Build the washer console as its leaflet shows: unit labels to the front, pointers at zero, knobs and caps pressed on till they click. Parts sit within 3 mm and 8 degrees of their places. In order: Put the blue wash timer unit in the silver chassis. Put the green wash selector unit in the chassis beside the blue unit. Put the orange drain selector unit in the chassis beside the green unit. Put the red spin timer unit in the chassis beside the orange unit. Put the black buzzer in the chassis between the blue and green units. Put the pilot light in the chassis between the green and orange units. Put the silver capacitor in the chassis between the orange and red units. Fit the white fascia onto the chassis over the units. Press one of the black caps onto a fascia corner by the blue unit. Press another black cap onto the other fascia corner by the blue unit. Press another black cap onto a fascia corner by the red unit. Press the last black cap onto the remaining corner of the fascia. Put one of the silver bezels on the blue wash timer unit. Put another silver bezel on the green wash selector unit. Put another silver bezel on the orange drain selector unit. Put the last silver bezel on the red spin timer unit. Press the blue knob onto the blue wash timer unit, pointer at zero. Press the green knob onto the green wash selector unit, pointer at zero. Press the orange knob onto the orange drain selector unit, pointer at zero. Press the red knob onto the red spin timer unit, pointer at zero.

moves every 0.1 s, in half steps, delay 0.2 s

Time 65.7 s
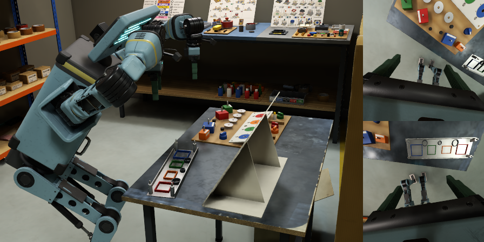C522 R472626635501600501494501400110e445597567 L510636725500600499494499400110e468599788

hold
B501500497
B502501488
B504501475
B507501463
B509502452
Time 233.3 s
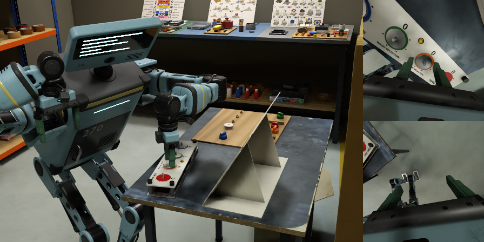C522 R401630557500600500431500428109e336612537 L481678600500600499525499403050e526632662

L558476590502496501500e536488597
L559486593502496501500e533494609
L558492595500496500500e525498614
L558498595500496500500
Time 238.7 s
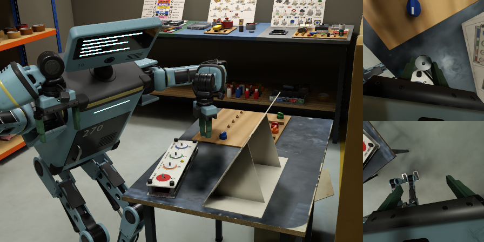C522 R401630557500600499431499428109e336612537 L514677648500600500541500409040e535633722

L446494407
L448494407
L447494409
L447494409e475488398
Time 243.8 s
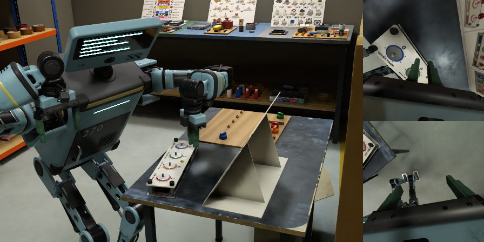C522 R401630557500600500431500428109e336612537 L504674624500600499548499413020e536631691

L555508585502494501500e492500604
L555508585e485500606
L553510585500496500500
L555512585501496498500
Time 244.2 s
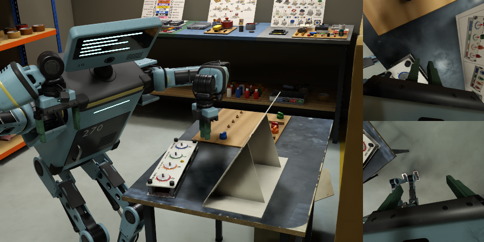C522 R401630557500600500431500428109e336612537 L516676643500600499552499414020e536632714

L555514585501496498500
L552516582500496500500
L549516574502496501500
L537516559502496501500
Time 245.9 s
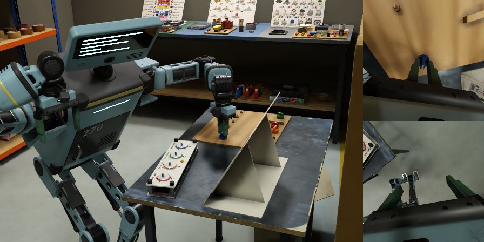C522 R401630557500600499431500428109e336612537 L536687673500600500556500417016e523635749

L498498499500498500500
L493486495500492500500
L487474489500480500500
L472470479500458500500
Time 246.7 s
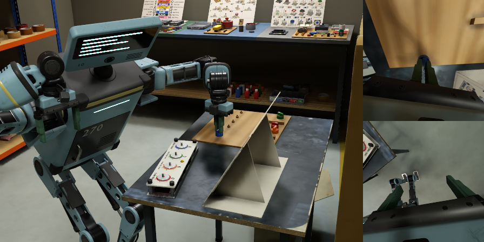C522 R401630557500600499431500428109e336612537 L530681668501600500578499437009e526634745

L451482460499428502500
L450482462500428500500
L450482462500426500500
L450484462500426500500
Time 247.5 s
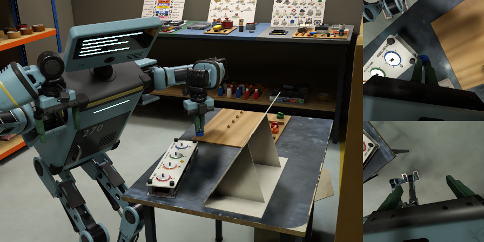C522 R401630557500600499431500428109e336612537 L509673652500600500591500541009e535630724

L452492462499428502500
L455494466499432502500e502482443
L460500470500440500500
L474508479500458500500
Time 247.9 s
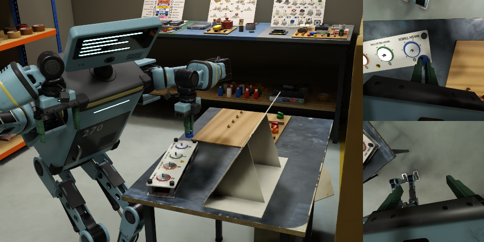C522 R401630557500600499431500428109e336612537 L498670644500600500556500583009e537627710

L485514488498478499500
hold
L497504501500498500500
hold
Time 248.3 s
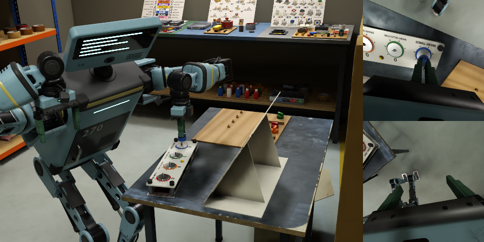C522 R401630557500600500431500428109e336612537 L492672639500600500527500596009e537626701

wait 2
L500502500500498500500
L500504500
L498508499
L500510500
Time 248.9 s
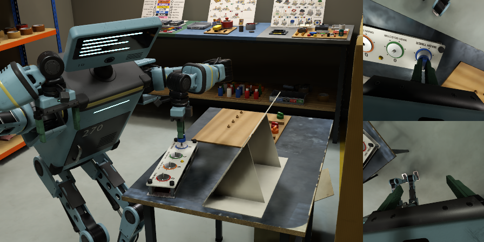C522 R401630557500600500431500428109e336612537 L492672639500600500526500597009e537626701

L500508500
L500508500
L500508500
L500510500
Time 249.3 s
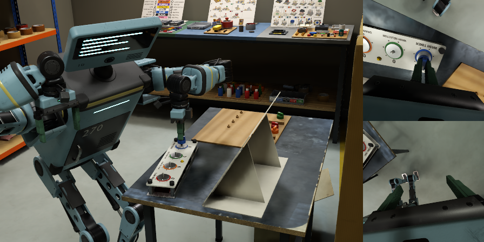C522 R401630557500600500431500428109e336612537 L492674639500600500526500597009e537627701

L500510500
L500508500
L500510500
L500512500
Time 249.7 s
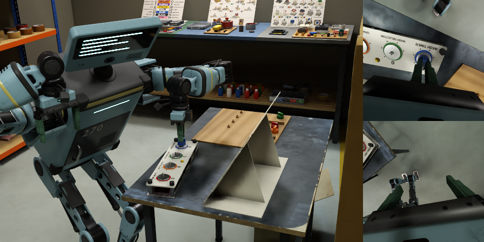C522 R401630557500600500431500428109e336612537 L492676639500600500526500597009e537628701

L500514500
L500520500
L500520500
hold
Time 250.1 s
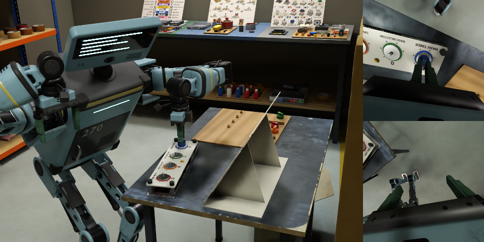C522 R401630557500600499431500428109e336612537 L491677639500600499526501597009e537629701

L500518500
L500514500
L500510500
L500504500
L500500500
L500496500
L500496500500500500500
hold
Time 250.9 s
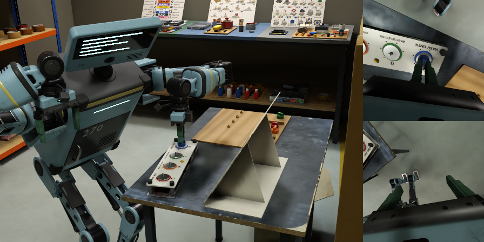C522 R401630557500600500431500428109e336612537 L491677639500600499526501597009e537629701

hold
L500500500
L500502500500500500510
L500502500500500500509
L500502500
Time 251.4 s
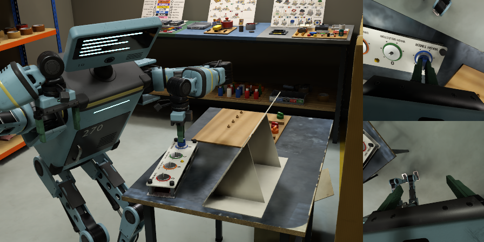C522 R401630557500600499431500428109e336612537 L491677639500600499526501597009e537629701

hold
L500498500
L501482503500498500500
L510468508500494500500
L541468528500476500500e498484555
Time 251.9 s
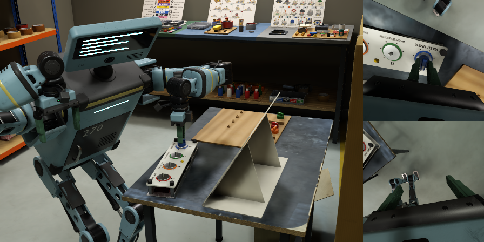C522 R401630557500600499431500428109e336612537 L491677639500600499526501597018e537629701

L571480551500458500503e493490596
L585490563500450500500
L589498564500448500500
L589502564500448500500
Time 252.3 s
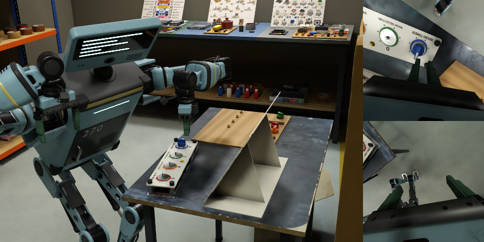C522 R401630557500600500431500428109e336612537 L500671645500600499508501600018e536626713

L589502564500448500500
L589504564500448500500
L588506561501448498500
L587506563503446499500
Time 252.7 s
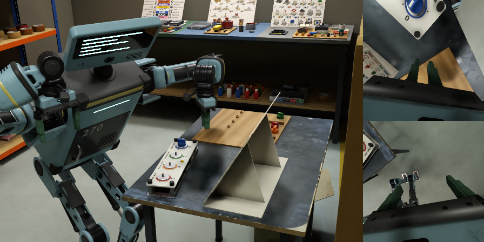C522 R401630557500600500431500428109e336612537 L519671659500600499470501595021e531629735

L587506563502448501500
L589508564500448500500
L587510563501448498500
L588510561501448498500
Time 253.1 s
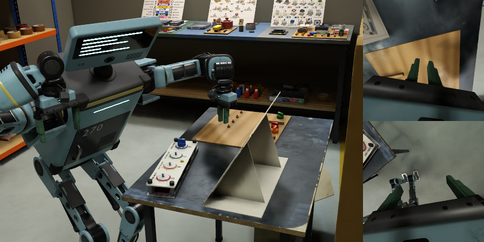C522 R401630557500600500431500428109e336612537 L538672673499600499435500576021e524631748

L588508561501448498500
L587510563500448500500
L587510563500448500500
L587510563501448498500
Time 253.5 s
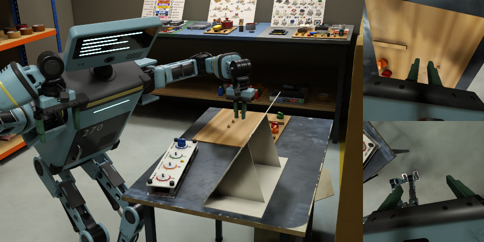C522 R401630557500600500431500428109e336612537 L557674686500600499411500545021e520632753

L588512561501448498500
L588512561503448499500
Re500502500 L589512560503448499500e519496473
L589512560501448498500e521494467
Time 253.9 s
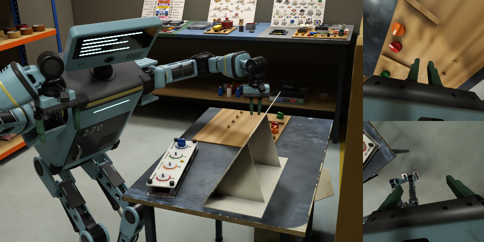C522 R401630557500600500431500428109e336612537 L576676701500600499400500507021e520633753

L587512559501450498500e527496457
L578514553501454498500
L570514546501460498500
L551512534501470498500
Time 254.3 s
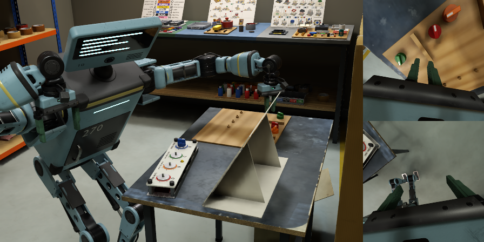C522 R401630557500600499431500428109e336612537 L595679714499600499405499468021e525632746

L533508519501480498500
L518504509
hold
L503500499
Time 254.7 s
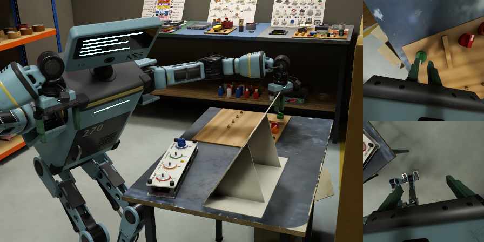C522 R401630557500600499431500428109e336612537 L607682723500600499416499446021e531632736

hold
hold
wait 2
L500512500500496500500
L503522499502494501500
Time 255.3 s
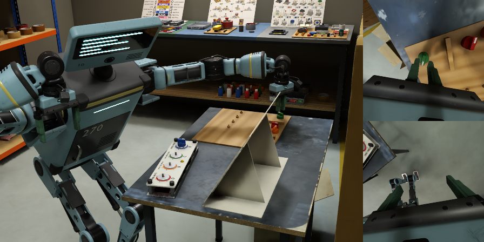C522 R401630557500600500431500428109e336612537 L608682723500600499416500446021e531632734

L502524501502496501500
L501520498500498500479
L500512500
hold
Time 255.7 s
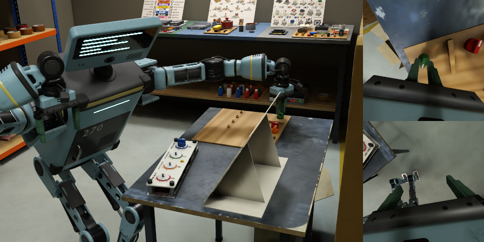C522 R401630557500600500431500428109e336612537 L608686723500600500418500443021e531633734

hold
L498500499500502500500
L491488495500506500500
L482474485500510500500
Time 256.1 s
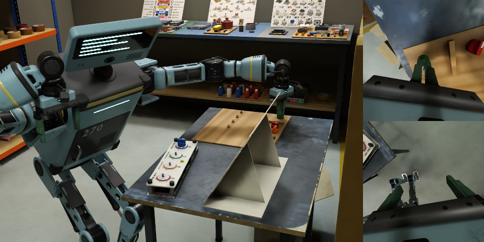C522 R401630557500600500431500428109e336612537 L608687723500600499418500443009e531634734

L462470466500522500500
L442474450500534500500
L429480439499540502500
L421482431499544502500
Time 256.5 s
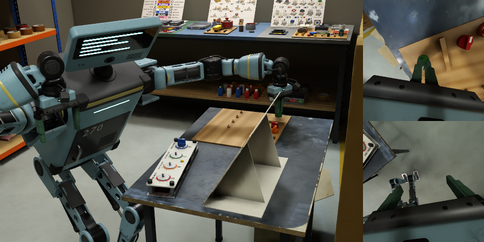C522 R401630557500600500431500428109e336612537 L604683719501600500413500451009e529633739

L416484427499548502500
L415486427497550501500
L415488427499550502500
L414488429499550502500
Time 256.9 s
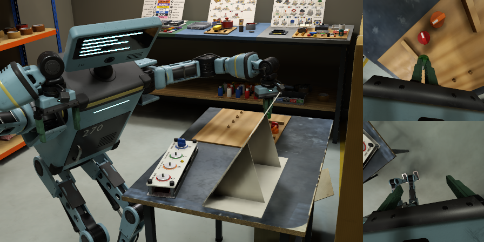C522 R401630557500600500431500428109e336612537 L587678704501600500402501481009e524633749

L415488427499550502500
L415490427499550502500e507494492
L415492425499550502500e513492483
L415492425499550502500e517490477
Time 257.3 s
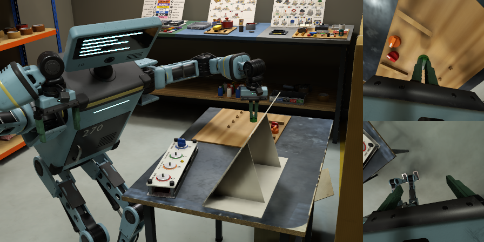C522 R401630557500600500431500428109e336612537 L568676689501600500402501519009e522633751

L415492427499548502500
L415492427499548502500
L415494427501550503500
L416492427499550502500
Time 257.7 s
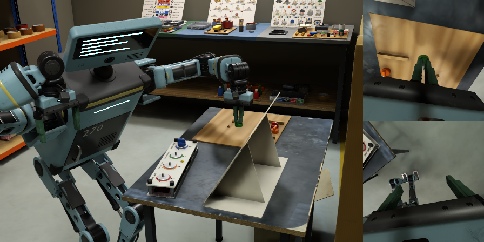C522 R401630557500600500431500428109e336612537 L550674673501600500415501553009e525631746

L415492427499548502500
L415494427500548500500
L415494427500550500500e526486422
L416496429499548502500
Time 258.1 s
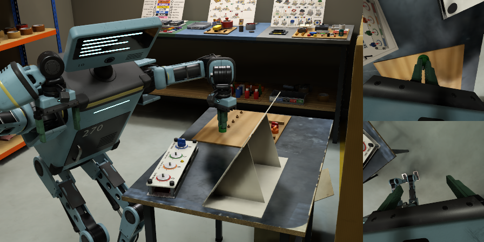C522 R401630557500600499431500428109e336612537 L531672657500600500440500580009e531630734

L416494427499548502500
L415496427499550502500
L415496427500548500500
L416496427500548500500e496484392
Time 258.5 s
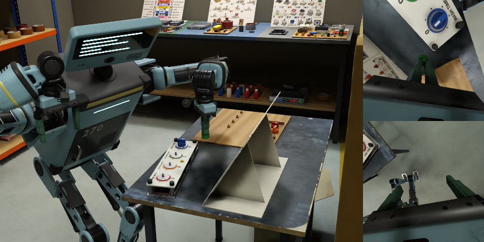C522 R401630557500600499431499428109e336612537 L513671642500600500473500596009e536628714

L419498431497546501500
L425500437497542501500
L443504453499532502500
L466508472500520500500
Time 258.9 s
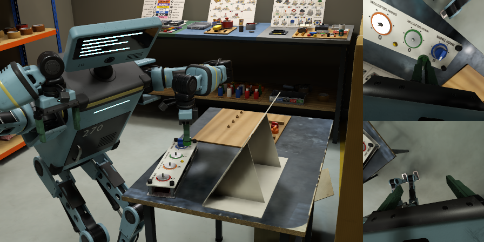C522 R401630557500600499431500428109e336612537 L495671626500600500510500600009e536625691

L486508486
L495504496
hold
hold
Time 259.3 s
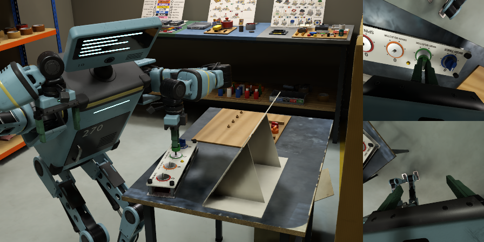C522 R401630557500600499431500428109e336612537 L486672619500600500526500597009e533626679

L502500501
L502502501500502500500
L499504502
L497506501
L498508499
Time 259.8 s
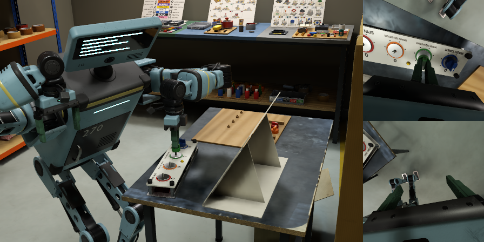C522 R401630557500600500431500428109e336612537 L486672619500600500527500596009e533626679

L500508500501500498500
L500508500
L500508500
L500510500
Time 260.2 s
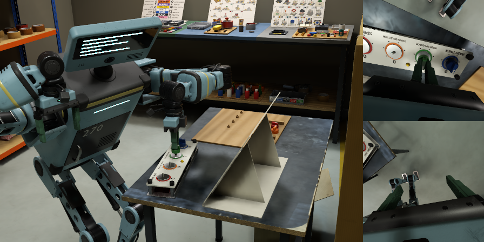C522 R401630557500600500431500428109e336612537 L486674619501600500527500596009e533627679

L500510500
L500510500
L500510500
L500510500
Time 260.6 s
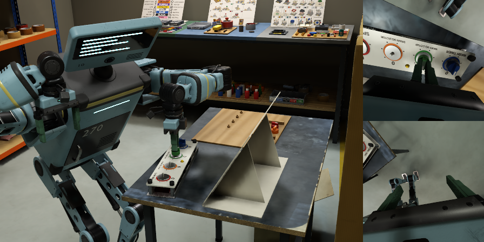C522 R401630557500600500431500428109e336612537 L486676619501600500527500596009e533628679

L500514500
L500518500
L500522500
hold
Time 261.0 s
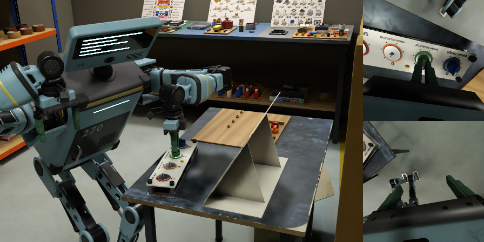C522 R401630557500600499431500428109e336612537 L486677619501600500527500596009e533628679

L500520500
L500516500
L500512500
L500506500
L500502500
L500496500
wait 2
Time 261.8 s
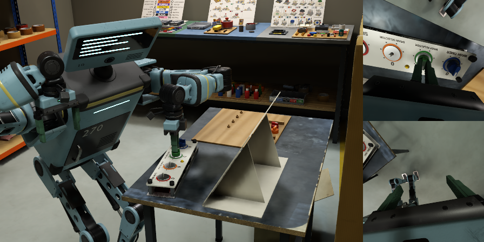C522 R401630557500600500431500428109e336612537 L486677619501600500527500596009e533629679

hold
L500500500
L500504500500500500510
L500504500500500500509
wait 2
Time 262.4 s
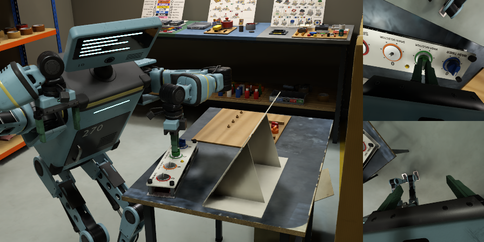C522 R401630557500600499431500428109e336612537 L486677619501600500527500596011e533629679

L502496501
L506482502500498500500
L514468508500494500500
L540462524500486500500
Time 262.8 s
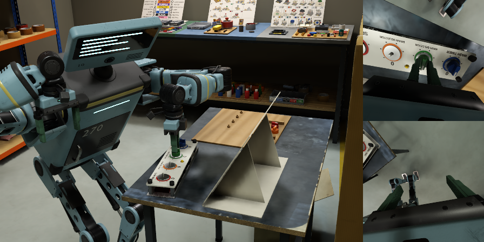C522 R401630557500600500431500428109e336612537 L486676619501600500527500596018e534629679

L566464540500478500503e515482572
L581474550500472500500e515488589
L587488552500470500500e511496594
L589496553500468500500e506508590
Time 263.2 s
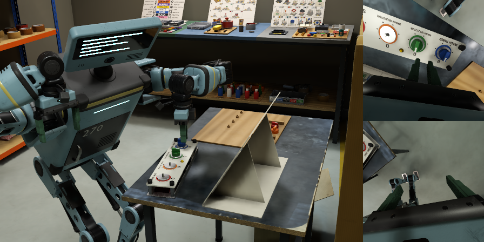C522 R401630557500600500431500428109e336612537 L496668625501600500514500599021e535625688

L589500553500468500500e501510586
L589504553500470500500
L590506551500470500500
L589510553500468500500
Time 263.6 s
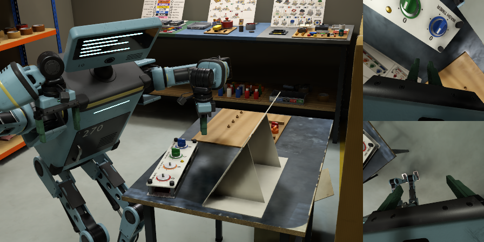C522 R401630557500600500431500428109e336612537 L516668637500600499491501600021e537626708

L589510553501468498500
L590512551501470498500
L588512551500470500500
L587514552500470500500e488500538
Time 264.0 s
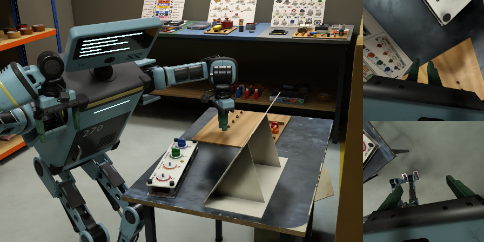C522 R401630557500600500431500428109e336612537 L535669648500600499467501595021e535629723

L587514552501468498500
L589516553501468498500
L589518553500470500500
L588518551500470500500
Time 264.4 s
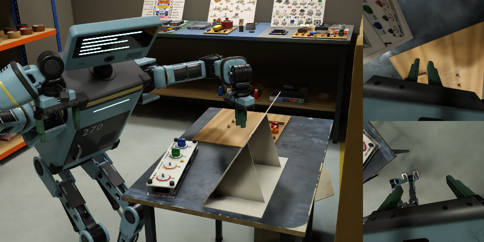C522 R401630557500600500431500428109e336611537 L554672660500600500446500584021e532630732

L588518551501470498500
L588518551501470498500
L586520550500470500500
L578522547500472500500
